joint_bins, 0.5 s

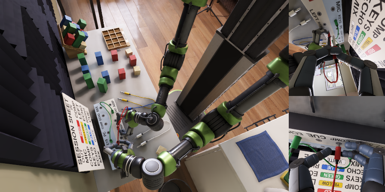R joints -36 12 73 -64 -94 -36, 589 -71 840, 64 -21 -73, 10 98 -20, 26, tips 0 -20 129, 12 26 130, -12 19 131. L joints -2 25 81 58 -69 158, 648 27 998, -10 -66 -75, 84 -47 29, 0, tips 0 7 126, 12 2 128, -12 -14 132. Torso joints 673. Base. Camera 679 177 1747, -32 -32 -89, -80 60 7

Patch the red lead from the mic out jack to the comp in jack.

128 129 138 126 121 113 46 128 128 128 128 120 127 128 128 128 128 128 129 128 128 128 0 128 128 128 128 128 128 128 128 128 128 128 128 128
